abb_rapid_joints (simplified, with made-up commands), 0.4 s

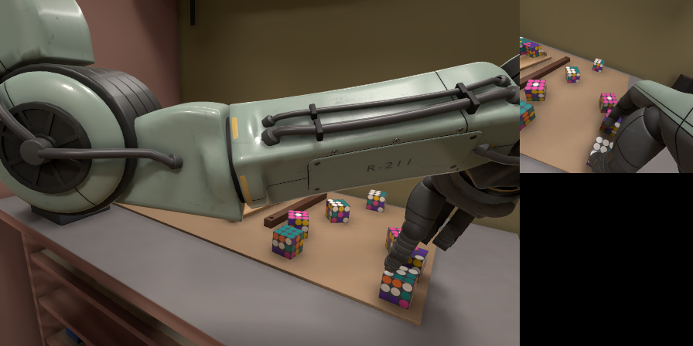R joints 76 23 79 41 -92 -43, 357 -479 80, 13 31 -94, 93 -37 1, 30, tips 19 22 149, 19 90 150, 8 52 89, -13 48 79. Torso joints 714. Base. Camera -70 -377 296, 93 23 -28, 25 -97 4
MoveAbsJ [76.4,23.3,79.5,40.8,-92.2,-42.9], v10, fine, tool0;
g_MoveTo 29.7;
Set_thumb [19.3,22.1,148.7];
Set_index [19.1,90.0,150.0];
Set_middle [8.3,51.9,89.3];
Set_ring [-13.3,48.4,79.4];
Set_torso [713.6];
Set_base [0.0,0.0,0.0];

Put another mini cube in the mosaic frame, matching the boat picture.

MoveAbsJ [77.1,24.5,76.4,40.5,-91.9,-44.3], v40, fine, tool0;
g_MoveTo 29.9;
Set_thumb [19.5,21.8,148.7];
Set_index [19.1,89.9,150.0];
Set_middle [8.3,52.0,88.9];
Set_ring [-13.3,48.9,78.8];
